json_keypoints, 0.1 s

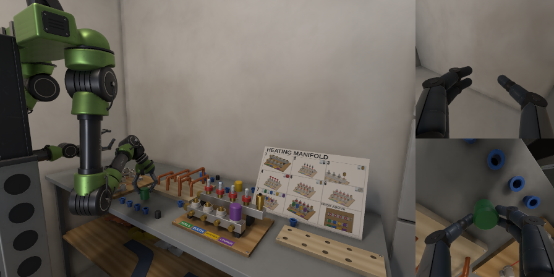R 345 -124 57, -3 4 -100, -73 68 5, 33, tips 0 -25 144, 12 26 146, -12 25 146. L 394 221 285, 88 0 47, 47 0 -88, 44, tips 0 31 145, 12 -30 147, -12 -30 147. Base. Camera -307 -941 481, 81 56 -17, 57 -82 0
{"right": {"points": [349.3, -129.0, 177.0, 364.7, -142.5, 55.8, 325.9, -106.0, 58.6], "thumb": [0.0, -25.0, 144.0], "index": [11.5, 25.7, 146.0], "middle": [-11.5, 25.2, 146.0]}, "left": {"points": [287.5, 221.5, 228.7, 408.6, 221.4, 256.2, 378.6, 221.4, 313.2], "thumb": [0.0, 31.5, 145.4], "index": [11.5, -30.0, 146.7], "middle": [-11.5, -30.0, 146.7]}, "base": [0.0, 0.0, 0.000]}

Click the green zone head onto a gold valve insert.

{"right": {"points": [349.5, -180.1, 205.1, 358.9, -189.3, 84.3, 331.9, -161.8, 86.2], "thumb": [0.0, 0.5, 134.0], "index": [11.5, 4.2, 139.1], "middle": [-11.5, 2.7, 138.5]}, "left": {"points": [287.2, 221.3, 228.9, 408.4, 221.2, 256.3, 378.3, 221.1, 313.4], "thumb": [0.0, 31.7, 145.4], "index": [11.5, -30.3, 146.8], "middle": [-11.5, -30.3, 146.8]}}
